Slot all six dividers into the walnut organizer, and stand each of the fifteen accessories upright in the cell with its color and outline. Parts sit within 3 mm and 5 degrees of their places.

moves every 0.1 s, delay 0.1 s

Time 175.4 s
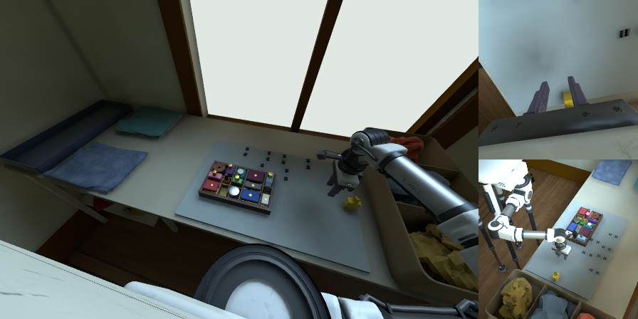C548 R591631330500600500530500596038e596569240

R550501490500499500500
R535503493
R520504496
R508503499
hold
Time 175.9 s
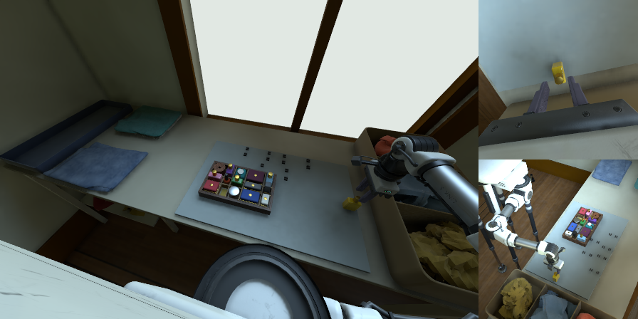C548 R614632325499600500529500596038e595571236

R500500501
hold
R500501500
R500503500
R499507500
R499513501
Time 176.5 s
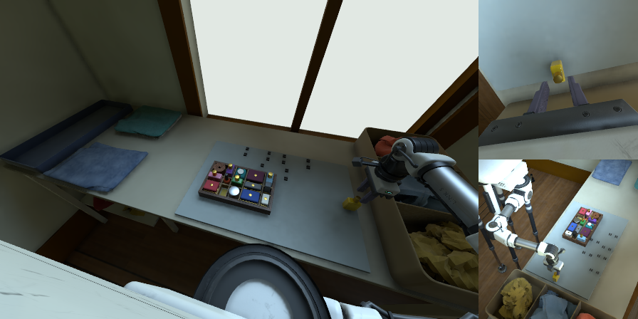C548 R614633325500600500529500596038e595571237

R499518501
R499515500500499500500
R500510500500499500462
R501505500
R500503500
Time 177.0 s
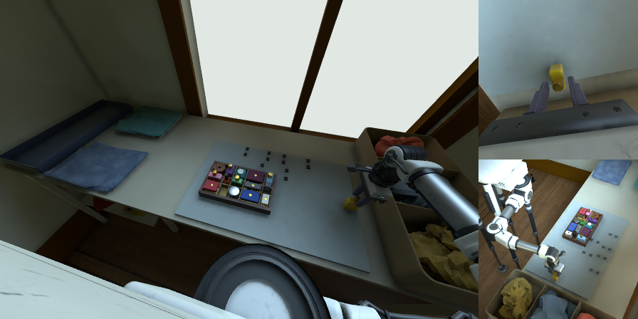C548 R614640325500600500528500596038e596574237

hold
hold
hold
R500494500
R499485500
R493469501500498500500
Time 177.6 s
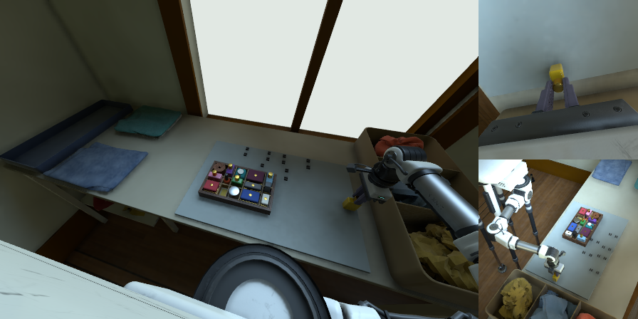C548 R614640325500600500528500596019e596574237

R484457502500494500500e498482500
R468455503500489500500
R453462505500484500500
R442476507499480500500
R436489508499477500500
